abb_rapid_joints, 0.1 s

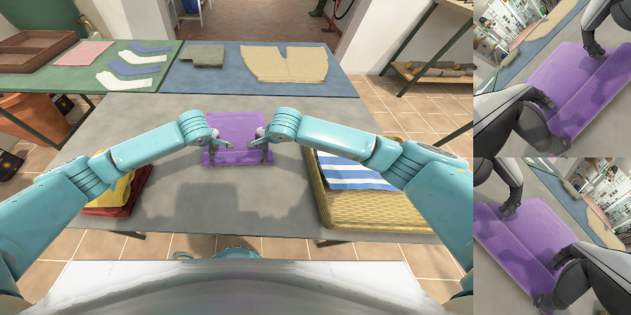R joints 67 31 -77 104 38 -80 64, 503 -93 843, -14 -2 -99, 98 13 -14, 63, tips 15 8 124, 21 85 125, 4 86 125. L joints 58 26 -67 105 30 -89 64, 494 84 843, -14 0 -99, -99 3 14, 63, tips 15 -8 124, 21 -86 125, 4 -85 125. Torso joints 287. Base. Head 0 56. Camera 147 0 1329, 56 0 -83, 0 -100 0
T_ROB_R: MoveAbsJ [67.2,30.6,-76.9,104.0,37.9,-79.6,63.7], vmax, fine, tool0;
T_ROB_R: g_MoveTo 62.8;
T_ROB_R: Set_thumb [15.0,7.8,124.2];
T_ROB_R: Set_index [21.2,85.5,125.2];
T_ROB_R: Set_middle [3.8,85.8,125.2];
T_ROB_L: MoveAbsJ [58.4,26.2,-66.9,105.4,30.0,-88.9,64.3], vmax, fine, tool0;
T_ROB_L: g_MoveTo 62.7;
T_ROB_L: Set_thumb [14.9,-7.7,124.2];
T_ROB_L: Set_index [21.3,-85.5,125.4];
T_ROB_L: Set_middle [4.5,-85.3,124.9];
Set_torso [286.8];
Set_base [0.0,0.0,0.0];
Set_head [0.1,56.1];

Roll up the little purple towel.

T_ROB_R: MoveAbsJ [65.2,32.3,-78.0,108.5,31.5,-78.9,67.2], vmax, fine, tool0;
T_ROB_R: g_MoveTo 63.0;
T_ROB_R: Set_thumb [15.2,8.3,124.2];
T_ROB_R: Set_middle [3.9,85.3,125.1];
T_ROB_L: MoveAbsJ [56.4,27.6,-68.5,109.5,24.4,-88.3,67.1], vmax, fine, tool0;
T_ROB_L: g_MoveTo 62.4;
T_ROB_L: Set_thumb [15.0,-8.2,124.2];
T_ROB_L: Set_index [21.2,-85.5,125.4];
T_ROB_L: Set_middle [4.5,-85.6,125.0];
Set_base [0.0,-0.2,0.0];
Set_head [0.2,56.0];
